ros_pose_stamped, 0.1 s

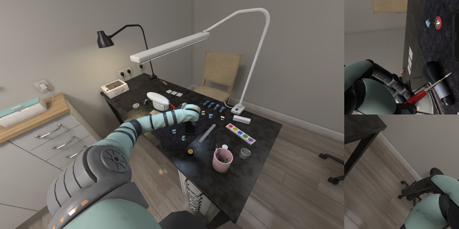R 447 -230 137, 0 0 -100, 100 0 0, 81, tips 13 -10 103, 18 89 104, 3 90 105. L 528 487 100, -20 73 -65, -91 -38 -15, 5, tips 13 -29 105, 20 -45 106, 5 -48 105. Base. Head 46 35. Camera 143 64 586, 46 59 -66, 71 -69 -12
right_pose: {position: {x: 0.4465, y: -0.2298, z: 0.1374}, orientation: {x: -0.707, y: -0.707, z: 0.001, w: 0.000}}
right_gripper: {position: 0.0806}
right_thumb: {thumb_x: 0.0126, thumb_y: -0.0103, thumb_z: 0.1033}
right_index: {index_x: 0.0178, index_y: 0.0890, index_z: 0.1043}
right_middle: {middle_x: 0.0034, middle_y: 0.0896, middle_z: 0.1053}
left_pose: {position: {x: 0.5279, y: 0.4873, z: 0.1002}, orientation: {x: -0.775, y: 0.476, z: 0.304, w: 0.285}}
left_gripper: {position: 0.0046}
left_thumb: {thumb_x: 0.0127, thumb_y: -0.0295, thumb_z: 0.1046}
left_index: {index_x: 0.0203, index_y: -0.0454, index_z: 0.1060}
left_middle: {middle_x: 0.0054, middle_y: -0.0480, middle_z: 0.1054}
base: {forward: 0.0000, left: 0.0000, turn_left: 0.000}
head: {pan: 0.803, tilt: 0.614}

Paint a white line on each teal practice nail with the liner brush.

right_pose: {position: {x: 0.4466, y: -0.2300, z: 0.1374}, orientation: {x: -0.707, y: -0.707, z: 0.001, w: 0.000}}
left_pose: {position: {x: 0.5583, y: 0.4464, z: 0.1032}, orientation: {x: -0.773, y: 0.480, z: 0.310, w: 0.278}}
left_gripper: {position: 0.0000}
left_thumb: {thumb_x: 0.0138, thumb_y: -0.0400, thumb_z: 0.1012}
left_index: {index_x: 0.0186, index_y: -0.0387, index_z: 0.1036}
left_middle: {middle_x: 0.0047, middle_y: -0.0441, middle_z: 0.1035}
base: {forward: 0.0000, left: 0.0001, turn_left: 0.000}
